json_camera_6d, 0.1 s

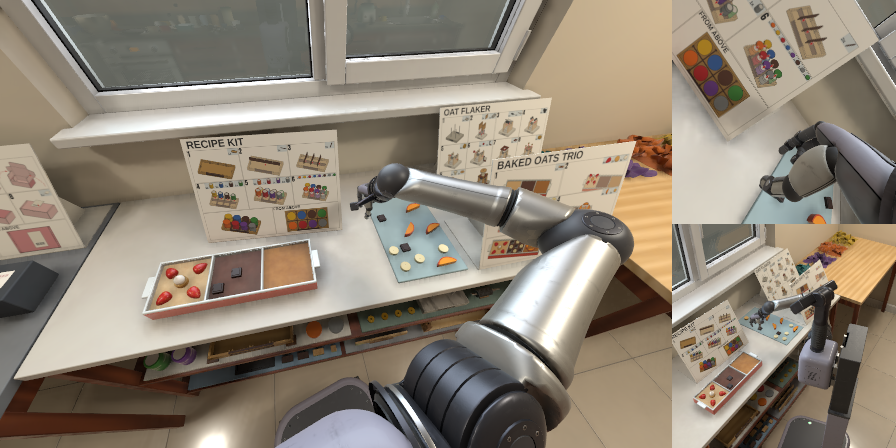R 81 -41 657, 0 66 75, -28 -72 63, 22, tips 13 15 104, 12 64 106, 5 37 62, -8 34 55. Base. Head -26 49. Camera 567, 0 -65 -76
{"arm": {"position": [0.081, -0.041, 0.657], "rotation": [-0.960, 0.213, -0.181, -0.279, -0.723, 0.632], "gripper": 0.022, "thumb": [0.013, 0.015, 0.104], "index": [0.012, 0.064, 0.106], "middle": [0.005, 0.037, 0.062], "ring": [-0.008, 0.034, 0.055]}, "base": [0.000, 0.000, 0.000], "head": [-0.446, 0.857]}

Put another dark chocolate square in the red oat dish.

{"arm": {"position": [0.134, -0.049, 0.688], "rotation": [-0.958, 0.221, -0.181, -0.286, -0.723, 0.629], "gripper": 0.022, "thumb": [0.013, 0.015, 0.104], "index": [0.012, 0.063, 0.106], "middle": [0.005, 0.037, 0.062], "ring": [-0.008, 0.034, 0.055]}, "base": [0.000, 0.000, 0.000], "head": [-0.447, 0.857]}
